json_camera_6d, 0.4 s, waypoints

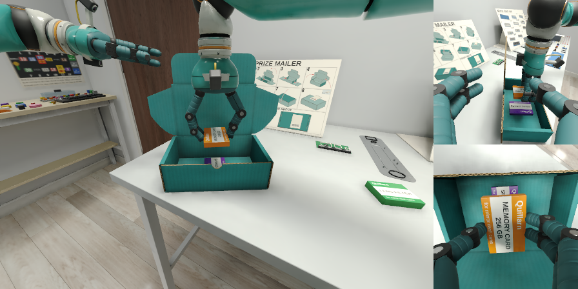R -3 -28 358, 0 89 46, -100 3 -6, 48, tips 0 -33 145, 12 32 146, -12 32 147. L -150 -193 349, 98 16 14, 6 45 -89, 62, tips 0 40 146, 12 -39 146, -12 -39 146. Base. Head -3 27. Camera 251, 0 -89 -45
{"right": {"position": [-0.003, -0.028, 0.358], "rotation": [0.066, 0.457, -0.887, -0.998, 0.030, -0.058], "gripper": 0.048, "thumb": [0.000, -0.033, 0.145], "index": [0.012, 0.032, 0.146], "middle": [-0.012, 0.032, 0.147]}, "left": {"position": [-0.150, -0.193, 0.349], "rotation": [0.207, -0.880, -0.427, 0.056, 0.447, -0.893], "gripper": 0.062, "thumb": [0.000, 0.040, 0.146], "index": [0.012, -0.039, 0.146], "middle": [-0.012, -0.039, 0.146]}, "base": [0.000, 0.000, 0.000], "head": [-0.052, 0.471]}

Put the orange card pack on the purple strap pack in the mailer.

{"right": {"position": [-0.004, -0.006, 0.372], "rotation": [0.063, 0.458, -0.887, -0.998, 0.028, -0.057], "gripper": 0.033, "thumb": [0.000, -0.022, 0.143], "index": [0.012, 0.023, 0.145], "middle": [-0.012, 0.024, 0.145]}, "left": {"position": [-0.150, -0.192, 0.350], "rotation": [0.207, -0.880, -0.427, 0.056, 0.446, -0.893], "gripper": 0.062, "thumb": [0.000, 0.041, 0.146], "index": [0.012, -0.039, 0.146], "middle": [-0.012, -0.039, 0.146]}, "base": [0.000, 0.000, 0.000], "head": [-0.052, 0.471]}
